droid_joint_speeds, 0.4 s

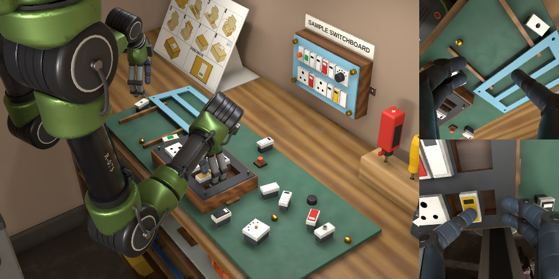R joints -23 2 102 37 -86 117, 442 7 92, 0 1 -100, -1 -100 -1, 31, tips 0 -24 145, 12 24 147, -12 24 146. L joints 19 -1 119 -15 -81 -158, 464 385 166, 0 -1 -100, 73 69 -1, 56, tips 0 37 146, 12 -36 147, -12 -36 147. Torso joints 739. Base. Camera -122 -948 1006, 41 69 -59, 84 -55 -6

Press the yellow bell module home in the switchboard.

[0.01, 0.01, -0.05, 0.01, 0.03, -0.03, 0.74, 0.000, -0.003, 0.001, 0.000, 0.000, 0.000, 0.000, 0.000, 0.000, -0.01, 0.01, -0.01, 0.00, 0.00, 0.00, 0.56, 0.000, 0.000, 0.000, 0.000, 0.000, 0.000, 0.000, 0.000, 0.000, -0.001, 0.000, 0.000, 0.000]
